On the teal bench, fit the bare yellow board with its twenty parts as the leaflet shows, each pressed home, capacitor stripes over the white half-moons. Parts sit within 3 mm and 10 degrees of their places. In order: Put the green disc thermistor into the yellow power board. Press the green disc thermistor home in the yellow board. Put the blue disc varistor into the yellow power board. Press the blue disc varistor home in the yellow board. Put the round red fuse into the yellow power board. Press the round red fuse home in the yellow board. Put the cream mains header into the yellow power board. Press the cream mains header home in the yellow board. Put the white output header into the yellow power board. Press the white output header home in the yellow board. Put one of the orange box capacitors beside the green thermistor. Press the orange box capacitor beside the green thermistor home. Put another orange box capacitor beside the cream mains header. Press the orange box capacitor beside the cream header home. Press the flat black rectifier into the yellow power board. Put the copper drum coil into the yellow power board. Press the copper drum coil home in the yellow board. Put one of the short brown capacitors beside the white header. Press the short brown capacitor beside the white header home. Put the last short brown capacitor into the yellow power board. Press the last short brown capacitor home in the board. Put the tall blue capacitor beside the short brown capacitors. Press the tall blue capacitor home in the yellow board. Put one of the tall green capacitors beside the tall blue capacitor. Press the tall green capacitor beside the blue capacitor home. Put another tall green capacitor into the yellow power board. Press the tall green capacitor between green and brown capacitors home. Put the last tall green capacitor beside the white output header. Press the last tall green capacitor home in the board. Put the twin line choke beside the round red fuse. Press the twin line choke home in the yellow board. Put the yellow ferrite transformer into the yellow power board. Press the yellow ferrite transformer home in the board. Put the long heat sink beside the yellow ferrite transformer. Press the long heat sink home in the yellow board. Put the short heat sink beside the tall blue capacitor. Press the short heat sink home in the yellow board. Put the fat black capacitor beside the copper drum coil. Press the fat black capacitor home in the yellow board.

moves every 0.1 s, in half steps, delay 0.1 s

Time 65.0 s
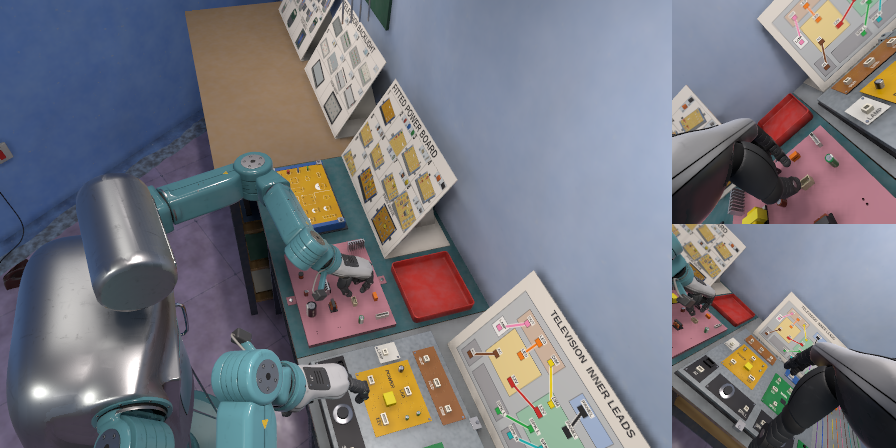C550 R503701321500600500596500527096t515488623i521606624m504606625e477686248 L523751405506600501405506468009t515470624i515436626m506457574e461712461

L500542500
L500536500
L500528500
L500520500
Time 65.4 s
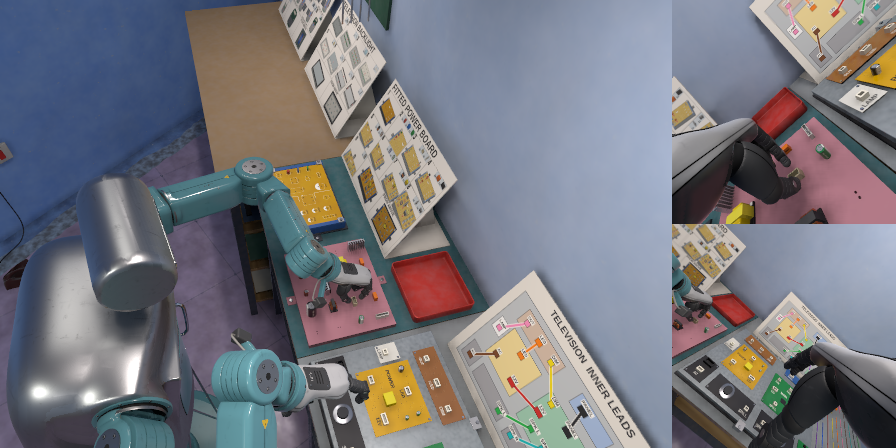C550 R503701321500600500596500527096t515488623i521606624m504606625e477686248 L523759406506600502405506468009t515470624i515436626m506457574e460717461

L500512500
hold
hold
Lt500498500i500504500
Lt500496500i500506500
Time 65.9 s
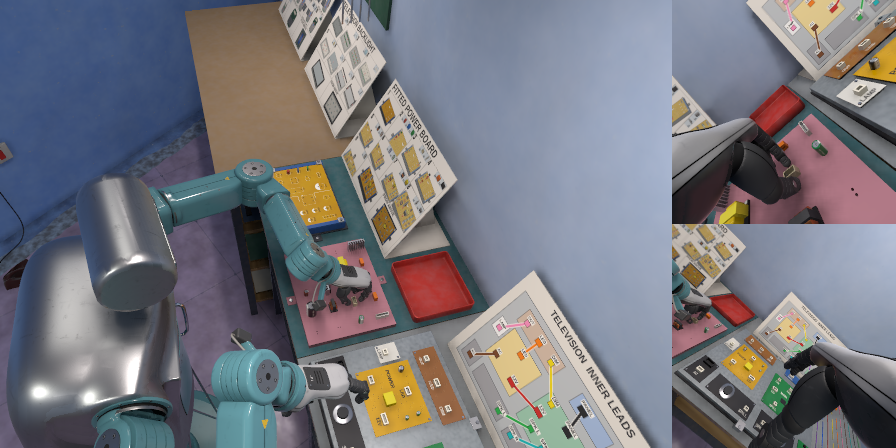C550 R503701321500600500596500527096t515488623i521606624m504606625e477686248 L523761406506600501405506468009t515470624i515436626m506457574e460718461

Li501506500
Lt500496501i501506500
Lt500496500i501506500
Lt500496500i500506500
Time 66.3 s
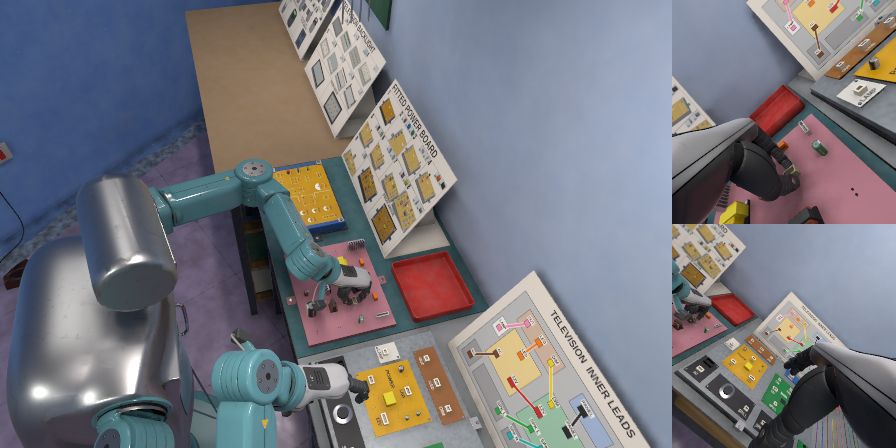C550 R503701321500600500596500527096t515488623i521606624m504606625e477686248 L523761406506600501405506468002t515467624i516443626m506457574e460718461

Lt501497499i501505498
Lt501492497i502509496m500500498
Lt501487495i502512494m500500497
Lt501486495m500500497
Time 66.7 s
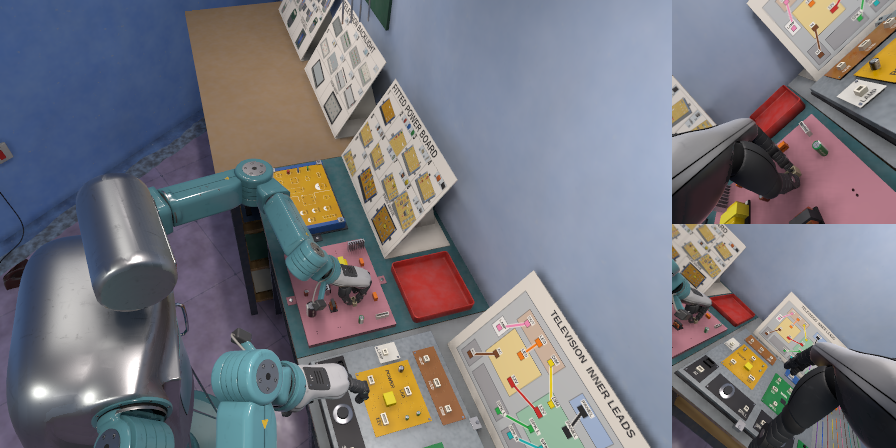C550 R503701321500600500596500527096t515488623i521606624m504606625e477686248 L523761406506600502405506468000t515466625i516446626m506457574e460718461

Lt501485496i502513495m500500497
L500492500t502486496m500500497
L500480500t502487496m500500497
L500466500m500500497
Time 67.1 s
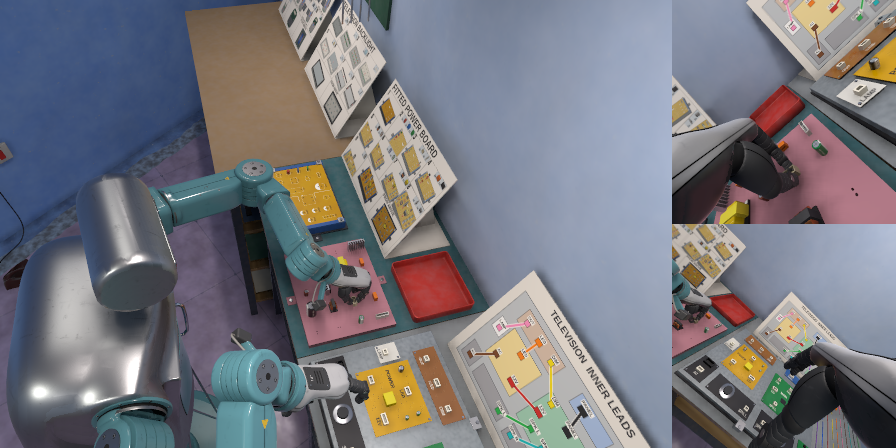C550 R503701321500600500596500527096t515488623i521606624m504606625e477686248 L523761406506600502405506468000t515464624i516445626m506456570e460718461

L498458499
L500470500m500500497
L501488498
Lm500500497e500492500
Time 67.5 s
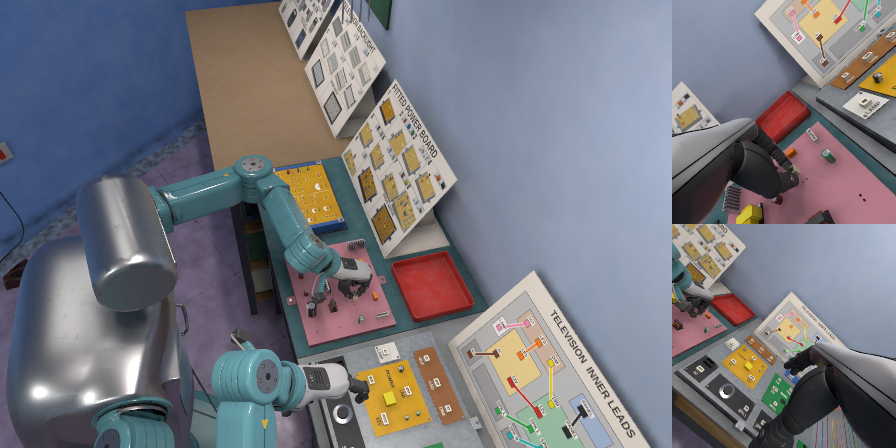C550 R503701321500600500596500527096t515488623i521606624m504606625e477686248 L523753405506600501405506468000t515464624i516445626m506456567e461715461

L500500500
hold
Lm500499498
hold
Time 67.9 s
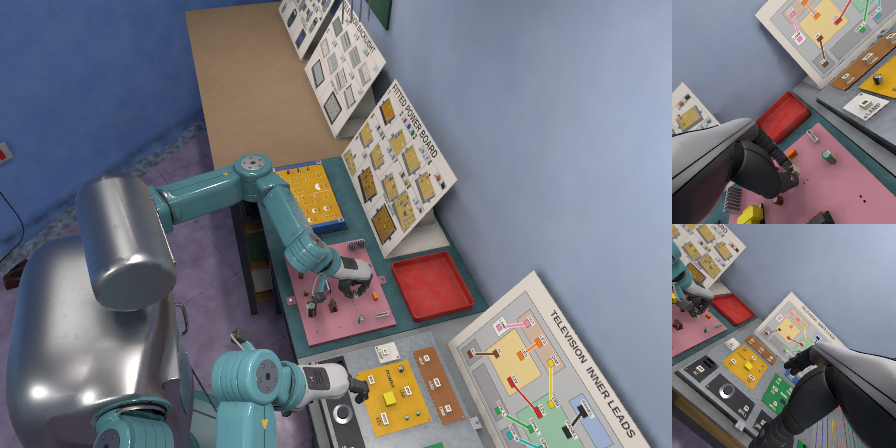C550 R503701321500600500596500527096t515488623i521606624m504606625e477685248 L523753405506600501405506468000t515464624i516445626m507456564e461714461

L498498504
L491486516
L483476536
L468478569
L452486597500498500500
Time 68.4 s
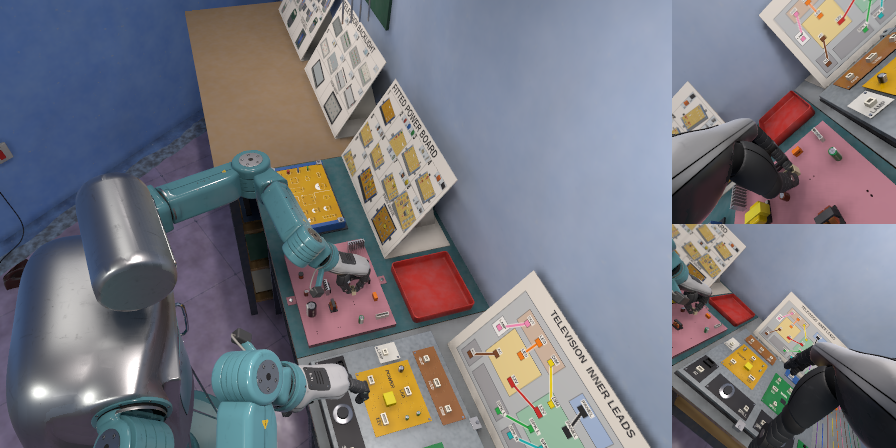C550 R503701321500600500596500527096t515488623i521606624m504606625e477686248 L521751409506600501405506468000t515464624i516445626m507455563e458713464

L442496617e407496592
L439498622e393494588
L439500622e382494577
L439500622
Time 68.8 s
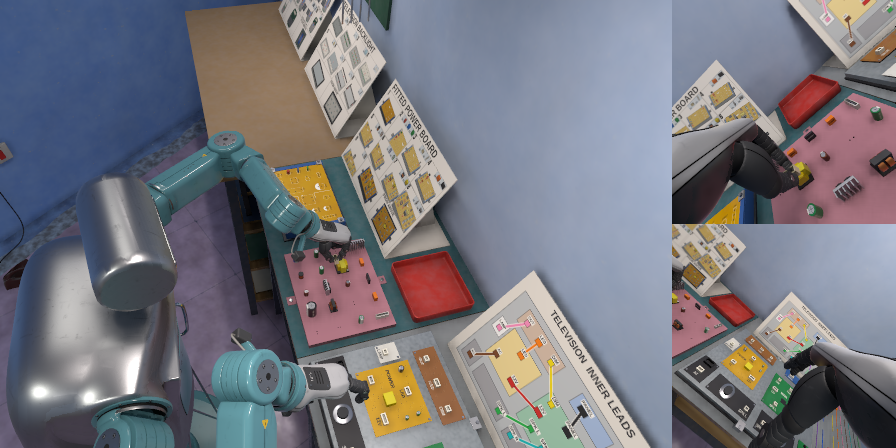C550 R503701321500600500596500527096t515488623i521606624m504606625e477686248 L510749432506600501406506468000t515464624i516445626m507455563e440712482

L439500624
L439502624
L441500623500498500500
L441500623
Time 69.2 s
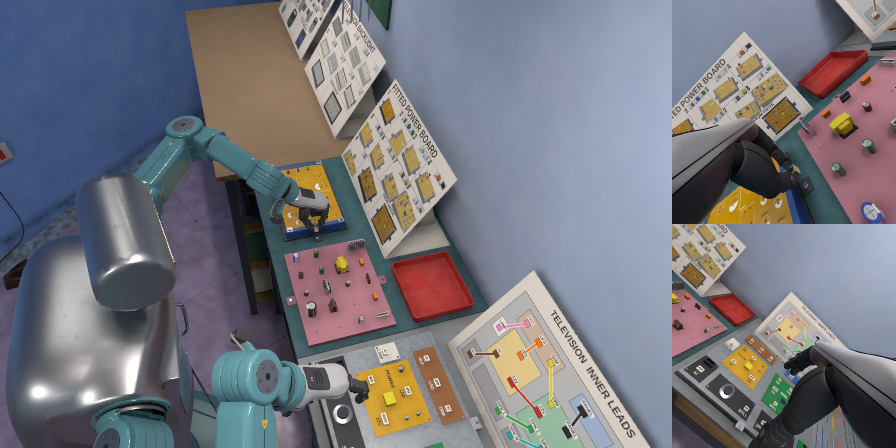C550 R503701321500600500596500527096t515488623i521606624m504606625e477686248 L496749458506600501406506468000t515464624i516445626m507455563e412711493

L439500624501498503500
L439500624
L441500625500498500500
L442500621
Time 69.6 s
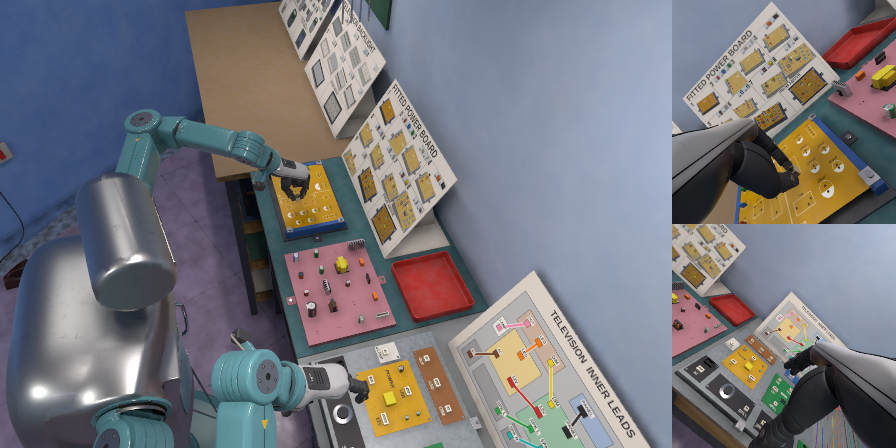C550 R503701321500600500596500527096t515488623i521606624m504606625e477686248 L483749484505600502406505467000t515464624i516445626m507455563e387708494

L444504611e439492486
L452510597e455500488
L468520569
L482528540
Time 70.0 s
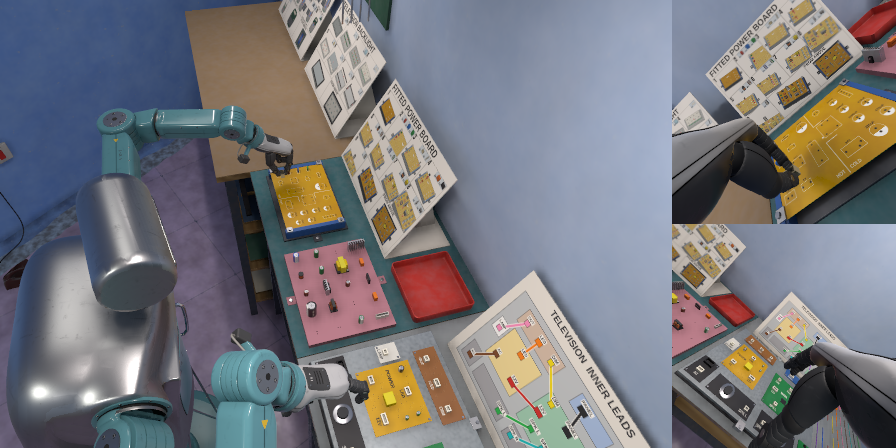C550 R503701321500600500596500527096t515488623i521606624m504606625e477686248 L472750507506600501406506466000t515464624i516445626m507455563e374706491

L491528516
L496522505
L500516500
L500512500
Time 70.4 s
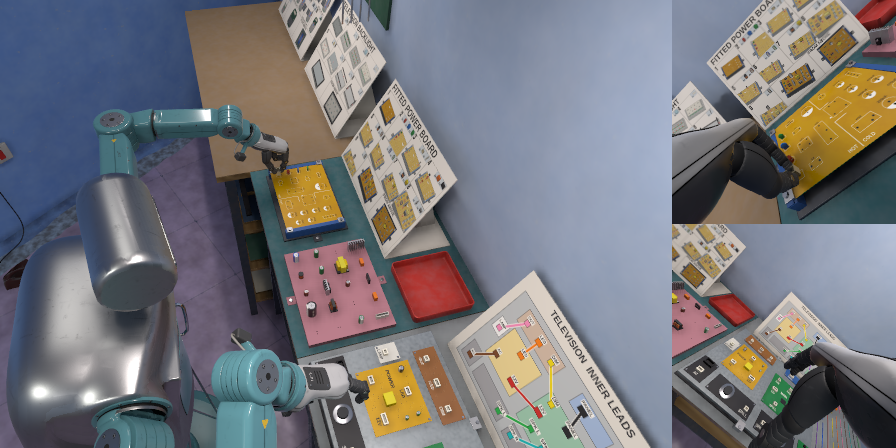C550 R503701321500600500596500527096t515488623i521606624m504606625e477686248 L469755512506600502406506466000t515464624i516445626m507455563e372706490

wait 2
L500502500t502490497i502511496
Lt501497499i501504499
L500500500t500501500i500499500
Lt500501500
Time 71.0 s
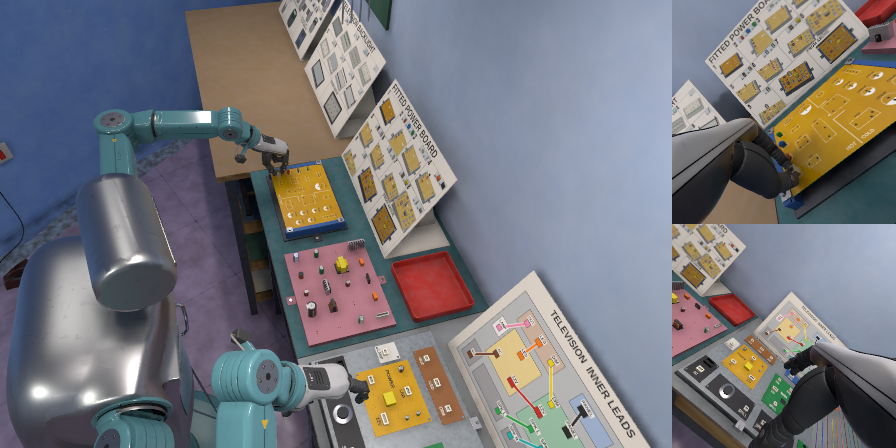C550 R503701321500600500596500527096t515488623i521606624m504606625e477686248 L469756512506600502406506466000t515465624i516444626m507455563e372706490

Lt500502500i500498500
Lt500502500i499498500
Lt500504500i499496500
Li499496500m500500501
Lt500501500m500501505
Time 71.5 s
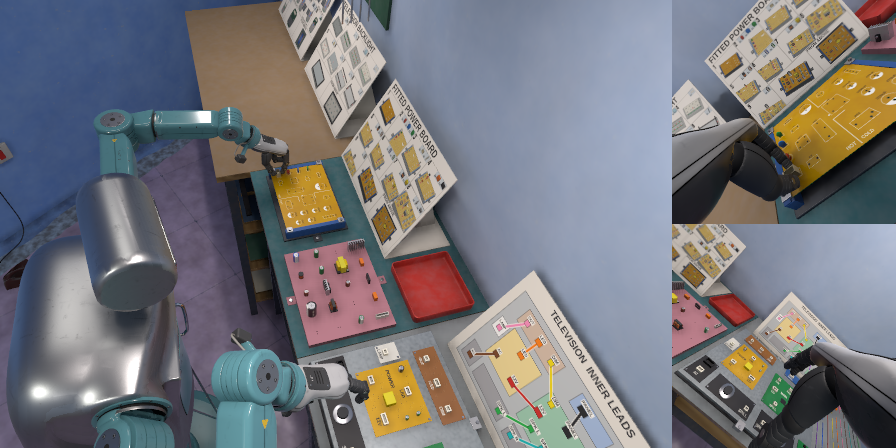C550 R503701321500600500596500527096t515488623i521606624m504606625e477686248 L469757512505600502406506466005t515468624i516441626m507455563e372706490

Li500498499m500501504
L500498500m500501507
L500486500500508500500m500500505
L500474500499514502500
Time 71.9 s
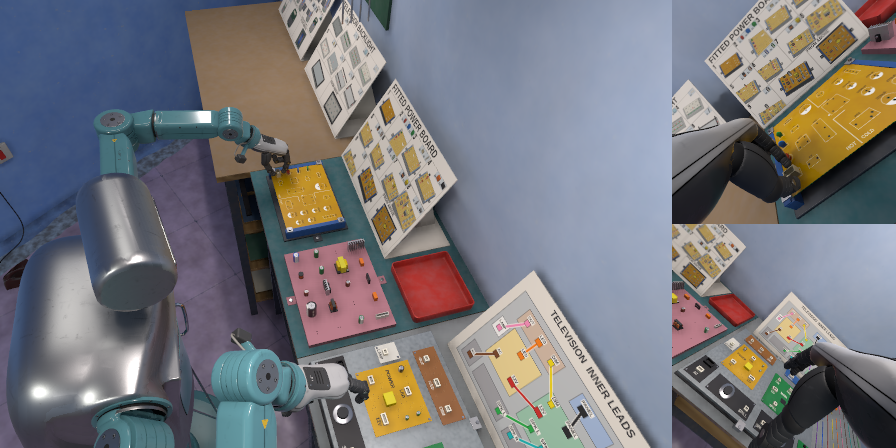C550 R503701321500600500596500527096t515488623i521606624m504606625e477686248 L469756512505600502406506466007t515469624i515438625m507456567e372706490

L502478501499510502500m500500502
L503492499m500500502
Lm500500502
Lt501497500i500502500m499500503
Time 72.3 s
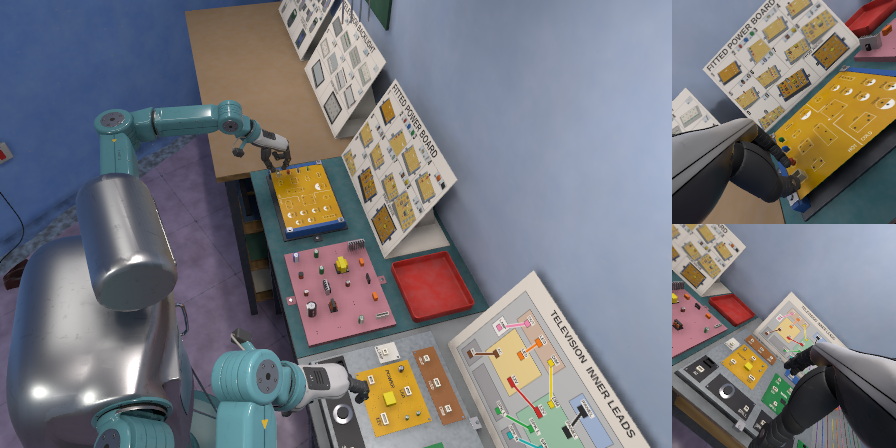C550 R503701321500600500596500527096t515488623i521606624m504606625e477686248 L469753512505600501404505472007t515469624i515438625m507457572e373706491

Lt500495500i500504500
hold
Lt500495500i500504500
Lt500496500i500504500
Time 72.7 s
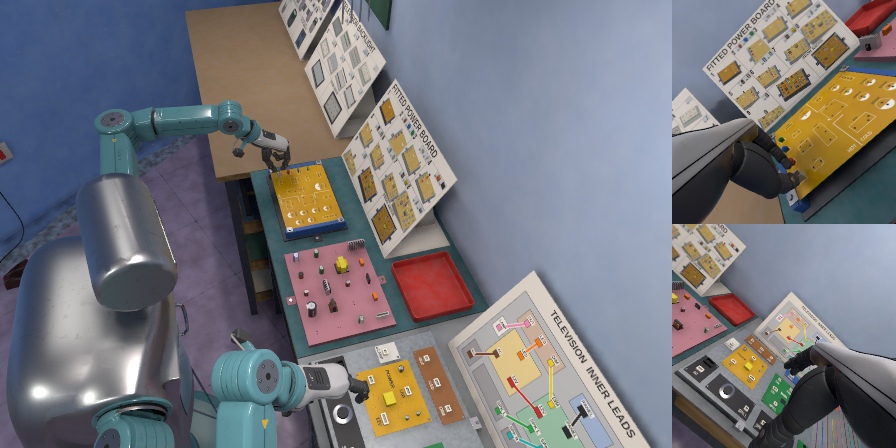C550 R503701321500600500596500527096t515488623i521606624m504606625e477686248 L469753512505600501404505472001t515465624i516441625m506457575e373706491

Lt500496500i500504500
Lt500496500i500505500
Lt500495500i501505500
Lt500499500i500503500
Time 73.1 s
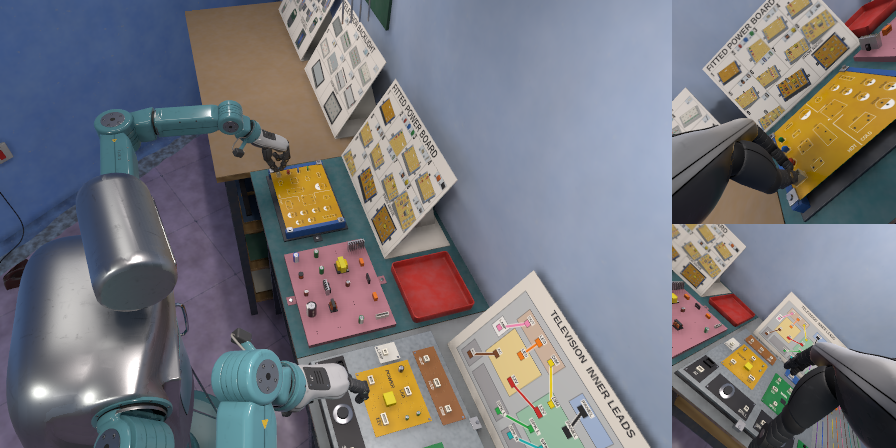C550 R503701321500600500596500527096t515488623i521606624m504606625e477686248 L469753512505600501404505472000t515460625i516446626m506457575e373706491

L500506500t501494498i501506498m500500498
L500514500m501500497
L500516500m501500497
L500518500t500494498i501506498m500500497
